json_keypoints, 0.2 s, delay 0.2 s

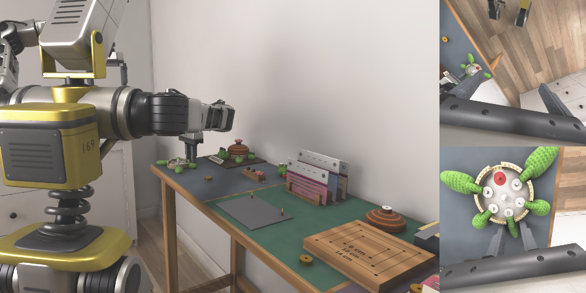R 576 -133 22, 0 0 -100, 66 75 0, 29. L 389 108 317, 0 0 -100, 0 100 0, 110. Base. Camera -662 -463 383, 96 16 -23, 17 -99 0
{"right": {"points": [576.1, -133.5, 141.9, 560.0, -151.3, 21.9, 592.2, -114.9, 22.0]}, "left": {"points": [389.0, 107.9, 436.7, 388.9, 172.8, 316.6, 389.1, 42.8, 316.7]}, "base": [0.0, 0.0, 0.000]}

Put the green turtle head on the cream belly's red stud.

{"right": {"points": [561.6, -183.1, 186.3, 538.5, -219.6, 66.2, 591.5, -151.0, 66.4]}}
